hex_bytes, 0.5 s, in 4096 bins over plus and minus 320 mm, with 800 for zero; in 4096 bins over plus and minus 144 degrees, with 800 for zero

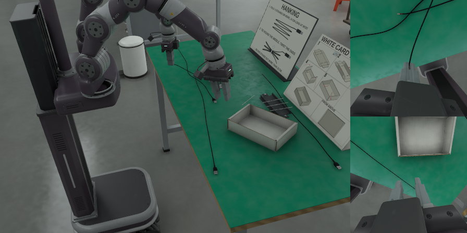R 125 648 1059, 18 98 -2, 80 -16 -58, 30. L -73 744 1565, 1 100 -1, -31 0 -95, 2. Base. Camera 838, -4 56 82, 100 7 0

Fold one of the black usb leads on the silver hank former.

8017FE7FF800800800AE4A454FF614897864A09FFF800800800
